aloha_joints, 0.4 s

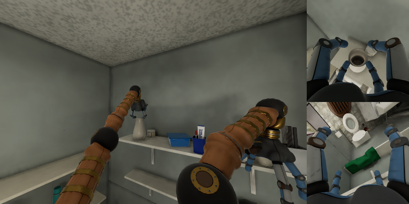R joints -54 111 69 84 76 115 134, 683 -98 1873, 1 11 -99, 98 19 3, 195, tips 0 -110 179, 109 0 179, 0 109 179, -109 0 179. L joints 37 115 -44 28 45 -82 148, 920 655 2112, 69 37 -61, 72 -42 56, 88, tips 0 54 179, 54 0 179, 1 -53 179, -54 0 179. Torso joints 830. Camera 112 46 2155, 87 50 6, 50 -87 0
[0.646, 2.005, -0.775, 0.492, 0.791, -1.431, 2.585, 0.45, 0.000, 0.054, 0.179, 0.054, 0.000, 0.179, 0.001, -0.053, 0.179, -0.054, 0.000, 0.179, -0.943, 1.946, 1.199, 1.463, 1.319, 2.011, 2.334, 1.00, 0.000, -0.110, 0.179, 0.109, 0.000, 0.179, 0.000, 0.109, 0.179, -0.109, 0.000, 0.179, 0.830]

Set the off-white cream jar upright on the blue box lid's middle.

[0.710, 1.948, -0.785, 0.764, 0.738, -1.552, 2.786, 0.50, 0.000, 0.059, 0.179, 0.059, 0.000, 0.179, 0.000, -0.059, 0.179, -0.060, 0.000, 0.179, -0.942, 1.946, 1.200, 1.462, 1.320, 2.011, 2.333, 1.00, 0.000, -0.110, 0.179, 0.109, 0.000, 0.179, 0.000, 0.109, 0.179, -0.109, 0.000, 0.179, 0.830]
